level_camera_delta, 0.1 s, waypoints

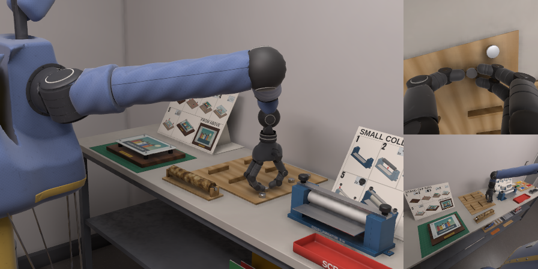R 238 749 1842, 0 100 0, -93 0 -36, 22, tips 0 -23 159, 15 21 160, -15 21 160. Camera 766, 0 29 96, 100 -1 0

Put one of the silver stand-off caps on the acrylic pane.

R500500500500500500491t500503500i500494500m500494500
